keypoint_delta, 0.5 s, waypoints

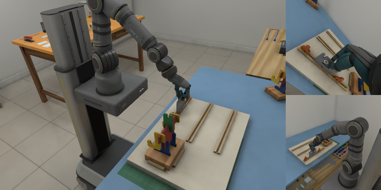R 136 500 695, 0 100 0, 84 0 -54, 0, tips 13 31 105, 14 45 106, 5 37 62. Base. Camera 586, -3 56 83, 100 5 0

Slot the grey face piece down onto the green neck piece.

R500479500496500503504500498t501508498i502491497m500500496 B500500500
